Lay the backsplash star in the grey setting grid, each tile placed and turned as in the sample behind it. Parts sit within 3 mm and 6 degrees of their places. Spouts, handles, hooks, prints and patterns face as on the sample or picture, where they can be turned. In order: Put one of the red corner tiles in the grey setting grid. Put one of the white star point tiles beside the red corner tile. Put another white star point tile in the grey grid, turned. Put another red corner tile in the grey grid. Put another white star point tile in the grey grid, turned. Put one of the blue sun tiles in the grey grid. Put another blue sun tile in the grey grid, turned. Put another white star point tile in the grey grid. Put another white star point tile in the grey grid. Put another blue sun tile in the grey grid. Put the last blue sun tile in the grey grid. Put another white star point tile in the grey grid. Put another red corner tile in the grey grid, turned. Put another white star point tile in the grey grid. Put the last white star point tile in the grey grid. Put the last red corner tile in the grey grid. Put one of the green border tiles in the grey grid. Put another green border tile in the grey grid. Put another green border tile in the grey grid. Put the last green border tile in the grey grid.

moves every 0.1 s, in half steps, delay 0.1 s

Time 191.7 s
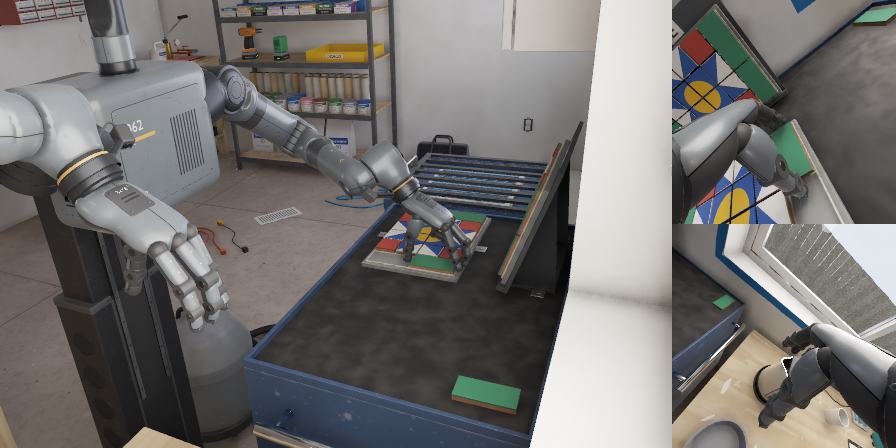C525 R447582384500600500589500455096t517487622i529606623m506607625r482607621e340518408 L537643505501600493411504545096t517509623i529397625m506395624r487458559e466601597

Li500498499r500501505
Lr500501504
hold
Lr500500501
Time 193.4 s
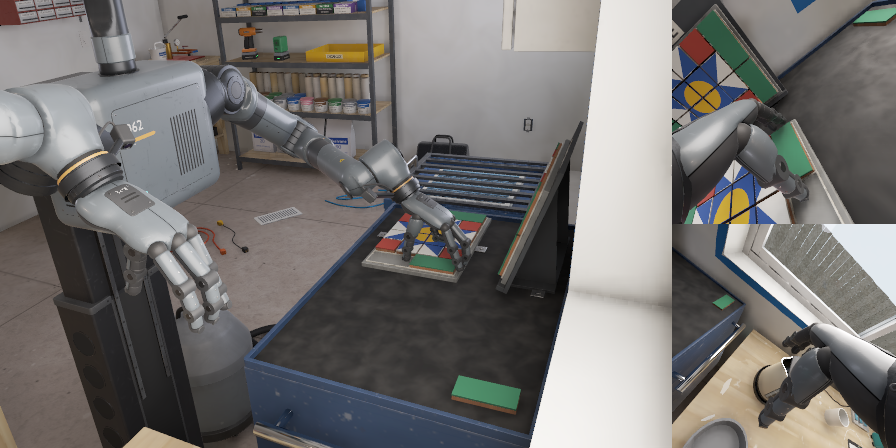C525 R447582384500600500589500455096t517487622i529606623m506607625r482607621e340518408 L537643505501600493411504545096t517511622i529396624m506395624r487460567e466601597

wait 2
L500492500
L499482496
L500470484
L501466465
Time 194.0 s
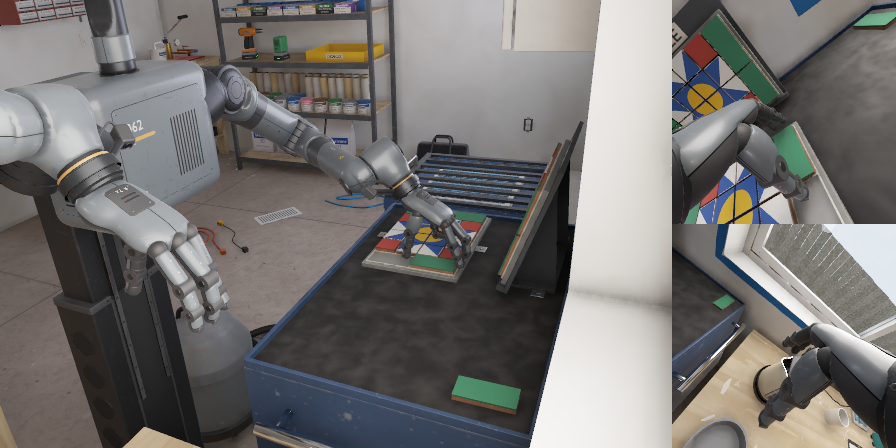C525 R447582385500600500589500455096t517487622i529606623m506607625r482607621e340518408 L537641505501600493411504545096t517511622i529396624m506395624r487460567e467601597

L502474433502498502500
L505486408
L507494398
L505500396502500500500
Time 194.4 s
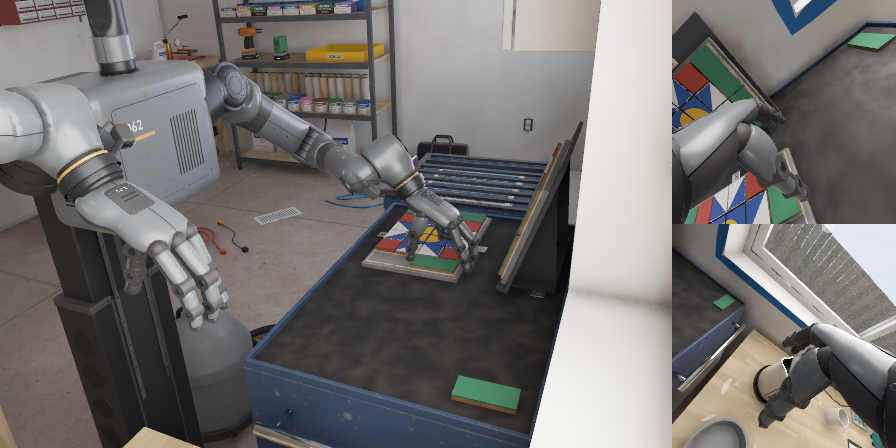C525 R447582385500600500589500455096t517487622i529606623m506607625r482607621e340518408 L538636489501600494411503545096t517511622i529396624m506395624r487460567e475604586

L503500396502498500500
L503500398
L503502398502500498500
L503502398e529494407
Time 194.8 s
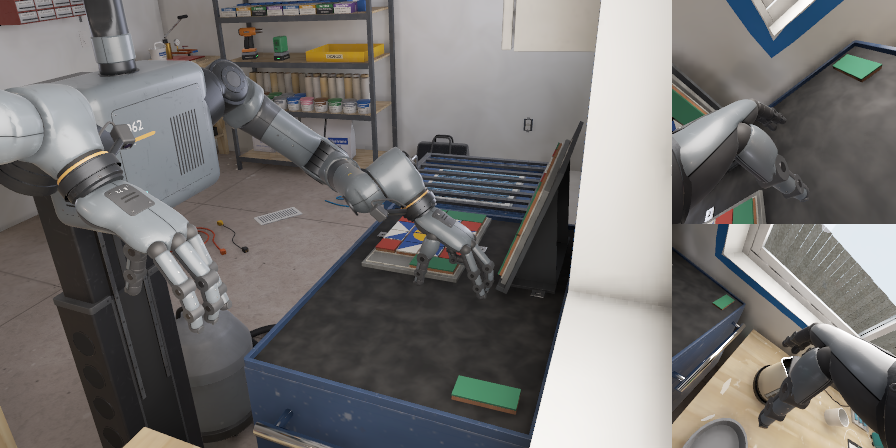C525 R447582385500600500589500455096t517487622i529606623m506607625r482607621e340518408 L539636466500600496410502544096t517511622i529396624m506395624r487460567e484608565

L503502398500498500500e525488405
L505502398500498500500
L505502398502498500500
L503502398
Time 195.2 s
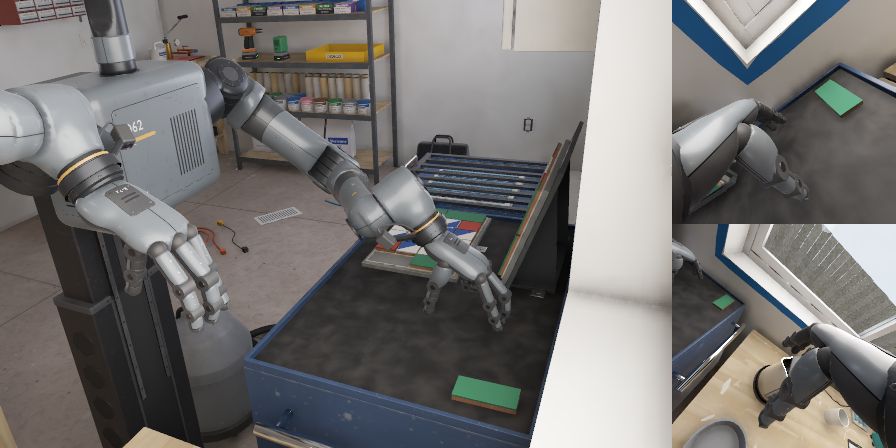C525 R447582384500600500589500455096t517487622i529606623m506607625r482607621e340518408 L540637443501600498410502543096t517511622i529396624m506395624r487460567e490606544

L503502398
L504504400500500500500
L503506413
L504510429500498500500
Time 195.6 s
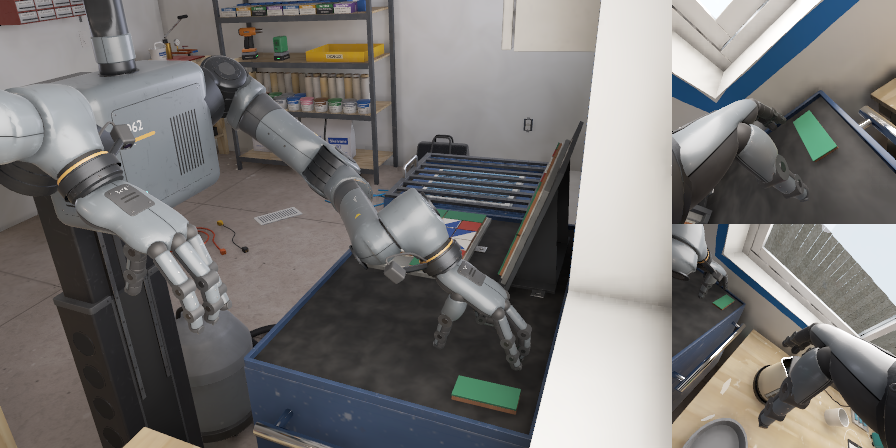C525 R447582384500600500589500455096t517487622i529606623m506607625r482607621e340518408 L541637421500600499410501543096t517511622i529396624m506395624r487460567e489599521

L503514453
L502514475
L501510492
hold
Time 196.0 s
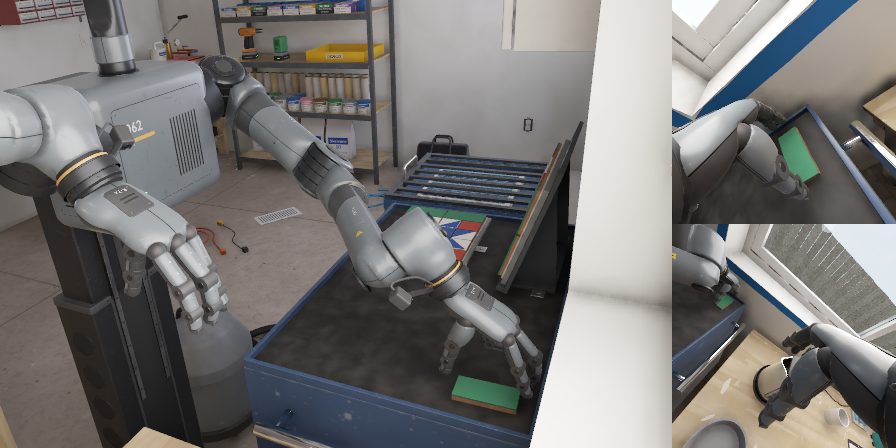C525 R447582384500600500589500455096t517487622i529606623m506607625r482607621e340518408 L541640412500600500409500542096t517511622i529396624m506395624r487460567e486594508

L502502502
hold
hold
hold
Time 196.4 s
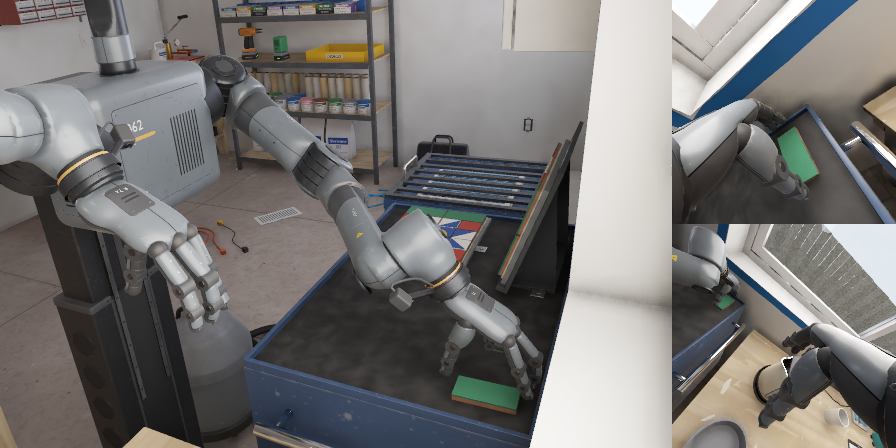C525 R447582384500600500589500455096t517487622i529606623m506607625r482607621e340518408 L542640412500600499409501542096t517511622i529396624m506395624r487460567e486594508

hold
hold
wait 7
L500512502
L500526502
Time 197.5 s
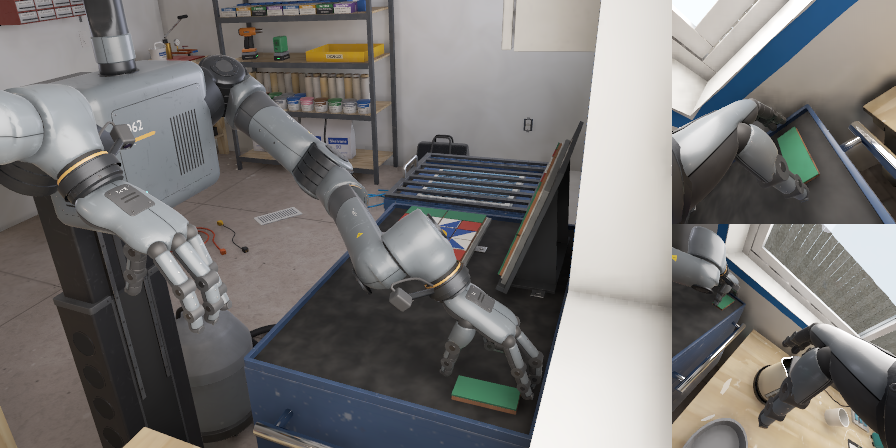C525 R447582384500600500589500455096t517487622i529606623m506607625r482607621e340518408 L542640412500600499409501542096t517511622i529396624m506395624r487460567e486594508

L500526502
L500518500
L498512500
L498504500
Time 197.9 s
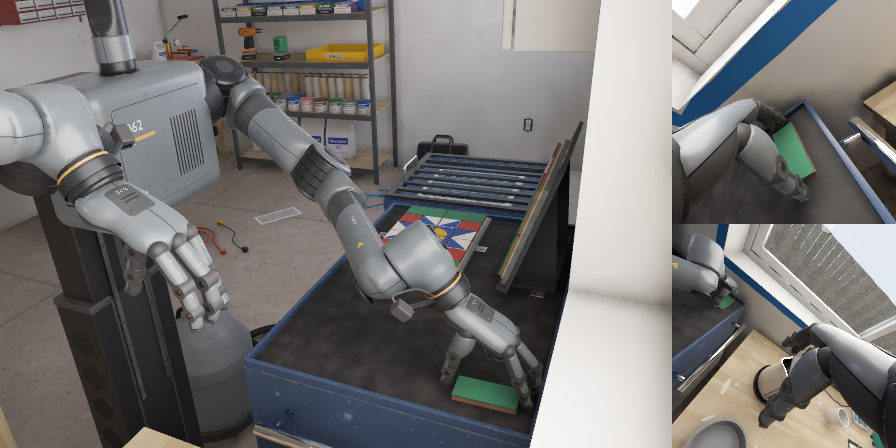C525 R447582384500600500589500455096t517487622i529606623m506607625r482607621e340518408 L542645412501600499409501542096t517511622i529396624m506395624r487460567e484595507

hold
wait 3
Lt500495501i500503500m500502500
Lt500490501i499509500m500508500
Li499512500m500513500
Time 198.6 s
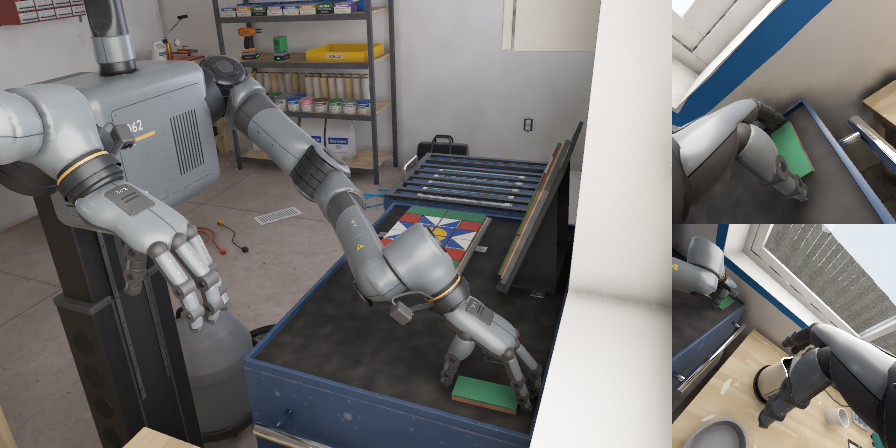C525 R447582384500600500589500455096t517487622i529606623m506607625r482607621e340518408 L542646412501600499409501542096t517510622i529397624m506396624r487460567e484595507

Lt500495500i500501500
Lt500494501i500501501m500499500r500500499
Lt500490502i500503502m500500501r500500497
Lt500489502i500506502m500502501
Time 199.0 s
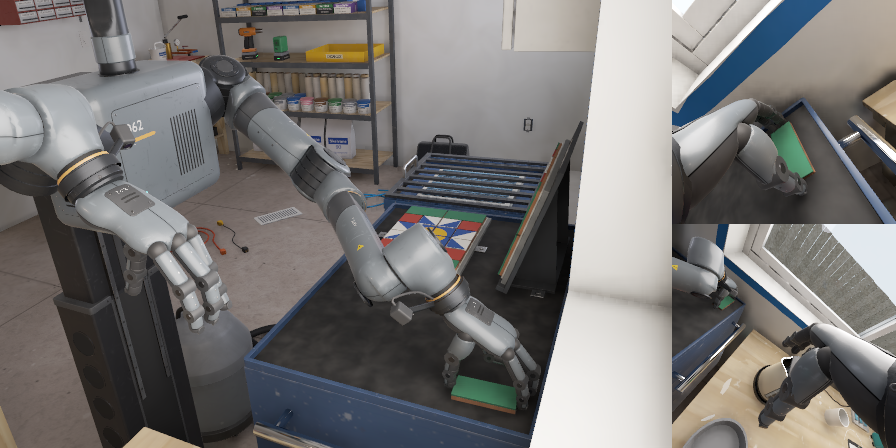C525 R447582384500600500589500455096t517487622i529606623m506607625r482607621e340518408 L542646412500600499409501542087t517505623i528401624m506401624r487460567e484595507

L500490500t500489501i499508501m500505500r500500497
L500480502502500498500m500506500r500500497
L499464508r500500497e516494514
L497452519e522496529
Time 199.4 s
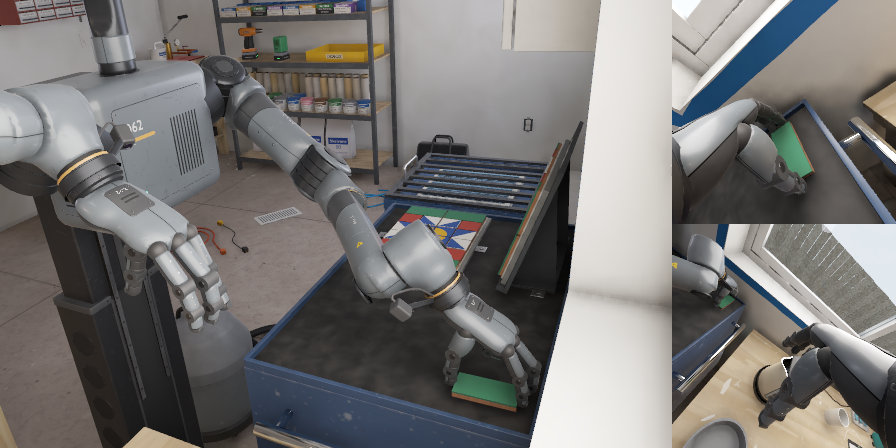C525 R447582384500600500589500455096t517487622i529606623m506607625r482607621e340518408 L542644412501600499409501542086t516504623i528401625m506401624r487460563e485595508

L489456548498500500500r500500497
L482470582496500499500
L478484600
L477494606498500498500t501489502r500499498
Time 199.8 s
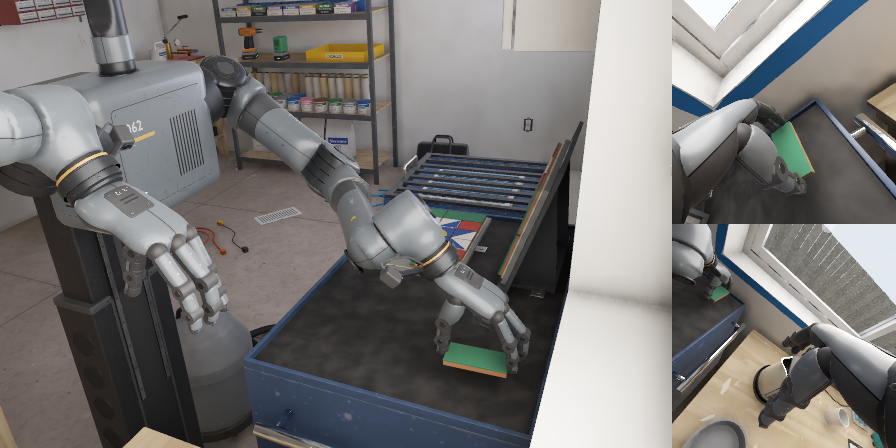C525 R447582384500600500589500455096t517487622i529606623m506607625r482607621e340518408 L539635422502600498409503542086t516504623i528402624m506401624r487460559e489599521

L477500604498502498500
L475502603498502498500
L475502603r500499499e483520606
L475502605498500500500e479512606
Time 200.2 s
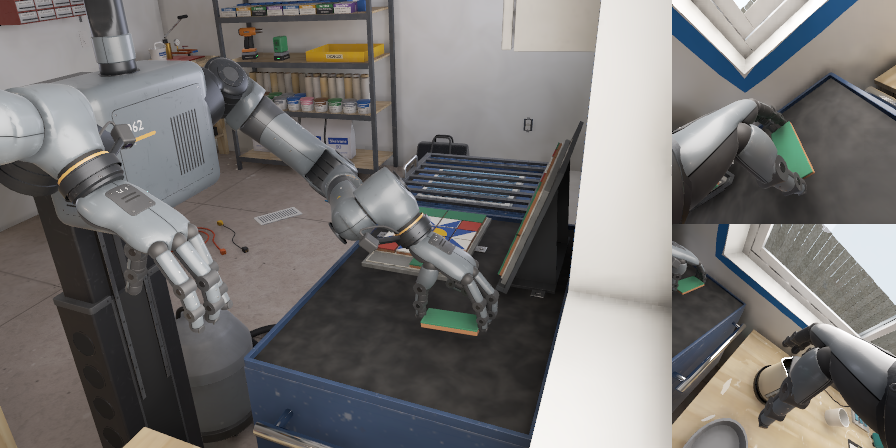C525 R447582385500600500589500455096t517487622i529606623m506607625r482607621e340518408 L534634445504600495410506543087t516504623i528402624m506401624r487459558e488608544

L477502604498500498500
L477502604498500498500
L475502605
L475502603498502498500
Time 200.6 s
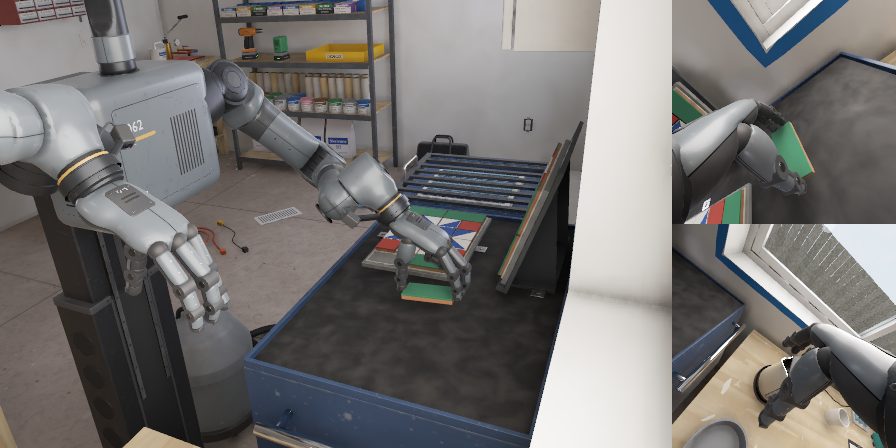C525 R447582385500600500589500455096t517487622i529606623m506607625r482607621e340518408 L528635468506600493410508543087t516504623i528402624m506401624r487458557e481610568

L477502602
L477502604498500498500e443462605
L475502605
L475504603498500498500t502488501r500499499
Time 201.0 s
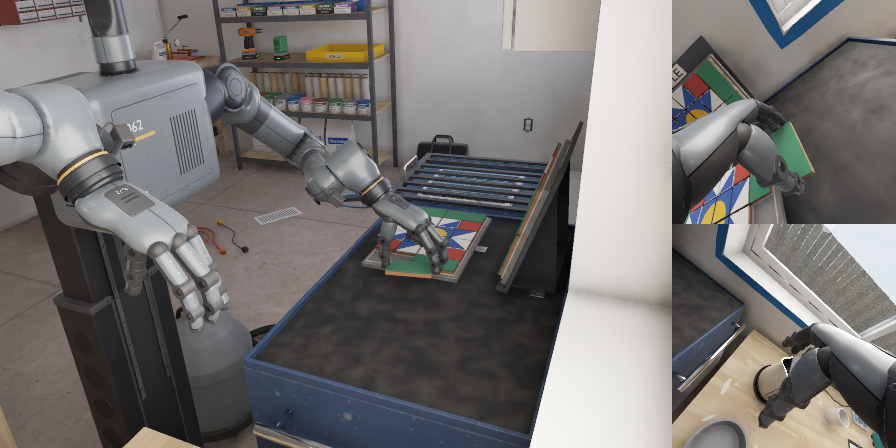C525 R447582384500600500589500455096t517487622i529606623m506607625r482607621e340518408 L523635490507599491410510543087t516504623i528402624m506401624r487458557e469605591

L477504590
L481504576500502498500
L488508554
L493512533500500500500
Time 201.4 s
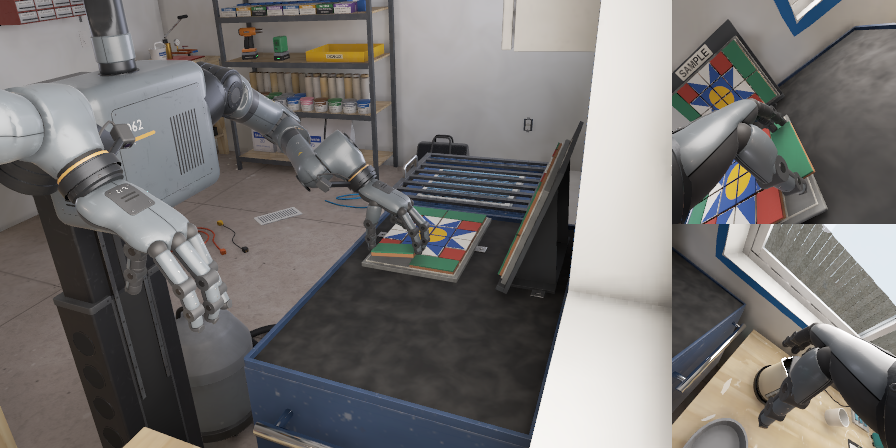C525 R447582385500600500589500455096t517487622i529606623m506607625r482607621e340517408 L518636510508599489411512543086t517504623i528402624m506401624r486457556e453593609

L496508517
L499504506
hold
hold
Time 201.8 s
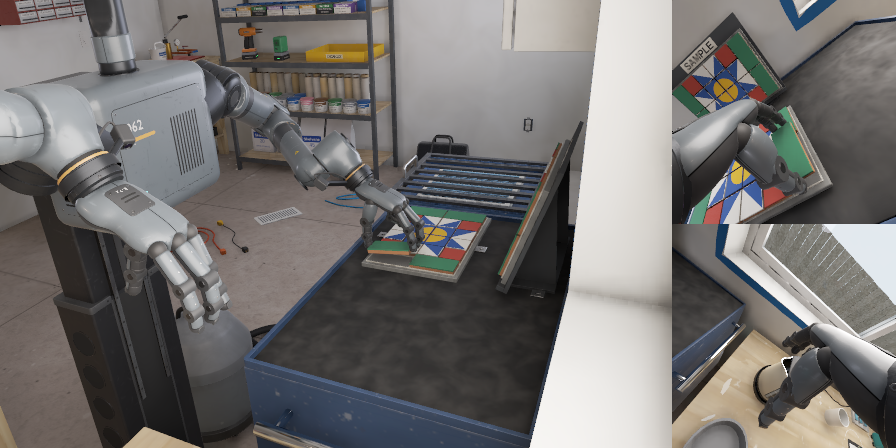C525 R447582384500600500589500455096t517487622i529606623m506607625r482607621e340517408 L517638515508599488411513543086t517504623i528402624m506401624r486457556e448591612

L498508500
L496518503498500500500
L496518503
L498514502
